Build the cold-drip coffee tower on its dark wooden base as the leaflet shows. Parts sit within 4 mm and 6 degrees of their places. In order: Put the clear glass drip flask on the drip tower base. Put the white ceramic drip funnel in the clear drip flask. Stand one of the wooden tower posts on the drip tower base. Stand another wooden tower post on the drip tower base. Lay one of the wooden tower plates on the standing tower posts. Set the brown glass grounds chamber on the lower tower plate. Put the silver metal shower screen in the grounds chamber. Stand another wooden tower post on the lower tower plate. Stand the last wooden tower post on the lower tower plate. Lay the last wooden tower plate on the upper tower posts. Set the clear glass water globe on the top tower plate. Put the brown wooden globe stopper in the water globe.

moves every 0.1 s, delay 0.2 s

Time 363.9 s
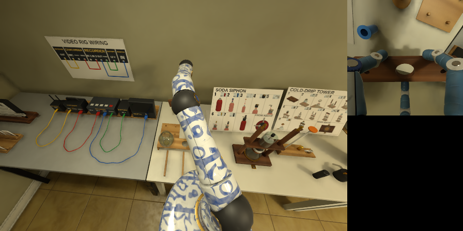C551 R514651408500600501403499526074t500456646i538522646m459524647e509577329

R536476465499504499500e503467475
R536478465499504500500e505471476
R537480465499504499500
R539480465499504499500
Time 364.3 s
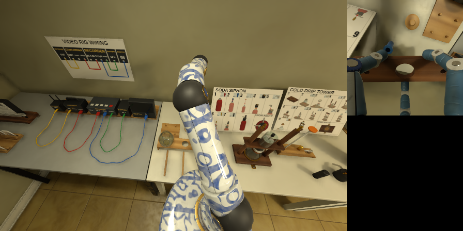C551 R529639394499600501405499532074t500456646i538522646m459524647e510560318

R539479466499504500500
R540479468499505499500
R541480469499505499500e514484483
R542480470499504499500e514486485
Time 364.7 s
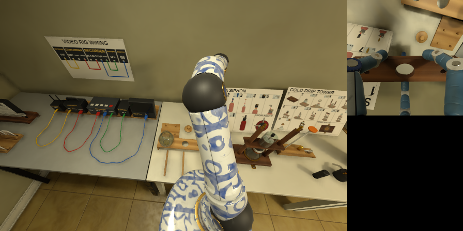C551 R546630379499600501408499538074t500456646i538522646m459524647e516548307

R543479471499504499500e516487486
R544479472499504499500e518489488
R545480473499504499500e518492490
R545480475499504500500e517494494
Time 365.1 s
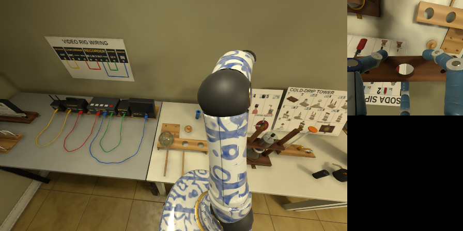C551 R564621367500600501410499544074t500456646i538522646m459524647e523540299

R546479477499504500500
R546479478499504499500
R546480479499504499500
R546480479500504499500
